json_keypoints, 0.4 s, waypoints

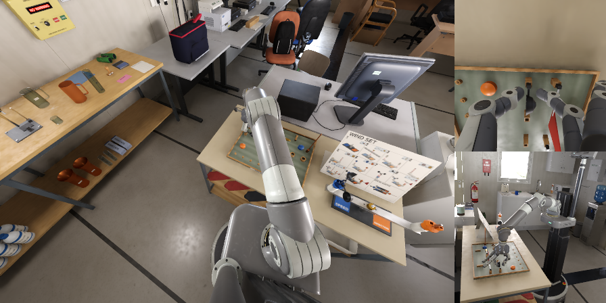R 750 224 91, 5 -2 -100, 97 -25 5, 23, tips 0 -24 175, 30 122 159, 0 22 178, -30 123 159. Base. Camera 7 174 925, 52 14 -85, 25 -97 0
{"arm": {"points": [744.8, 225.5, 210.4, 729.7, 228.9, 89.5, 771.1, 218.4, 91.6], "thumb": [0.0, -24.1, 175.4], "index": [30.3, 122.1, 159.3], "middle": [0.0, 22.0, 178.3], "ring": [-30.3, 122.8, 158.8]}, "base": [0.0, 0.0, 0.000]}

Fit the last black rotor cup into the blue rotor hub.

{"arm": {"points": [743.3, 224.3, 179.5, 729.1, 228.9, 58.5, 770.3, 218.4, 60.8], "thumb": [0.0, -24.2, 175.3], "index": [30.3, 124.7, 156.8], "middle": [0.0, 21.9, 178.4], "ring": [-30.3, 124.9, 156.8]}}
